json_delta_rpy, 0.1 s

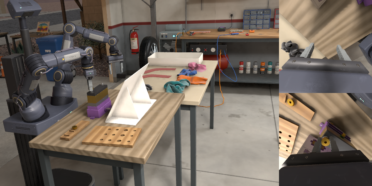R 412 -31 189, 0 0 -100, -63 77 0, 26. L 398 376 181, 0 0 -100, -71 -71 0, 74. Base. Camera 1300 -1497 723, -34 88 -33, 94 34 -6

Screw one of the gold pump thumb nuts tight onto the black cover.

{"right": {"position": {"x": 0.6, "y": 0.1, "z": 0.1}, "grip": 0.00}}
